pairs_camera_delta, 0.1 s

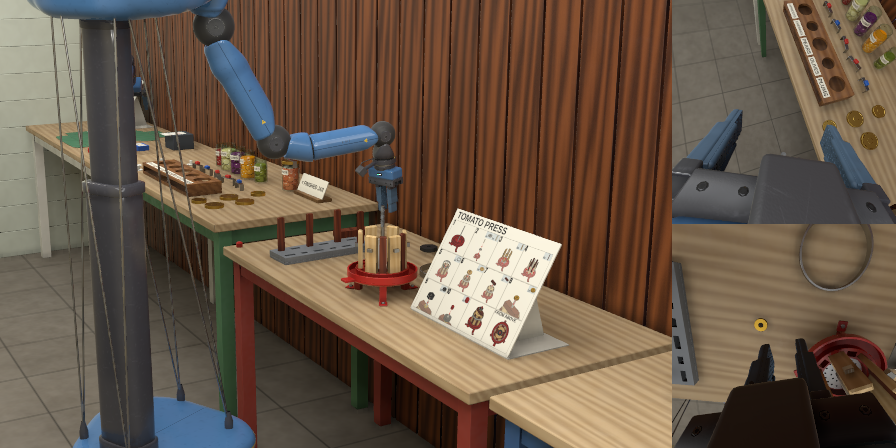R 154 -51 3038, 8 94 32, 72 16 -67, 28. L -718 -416 3572, -4 56 83, 100 -2 6, 94. Base. Camera 1673, 0 -97 -25

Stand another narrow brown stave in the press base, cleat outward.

R: position x=-18 y=-7 z=+59 rotation rx=+1.5 ry=+3.6 rz=-0.1 | L: position x=+0 y=+0 z=+0 | base forward=+0 left=+0 turn_left=+0.0
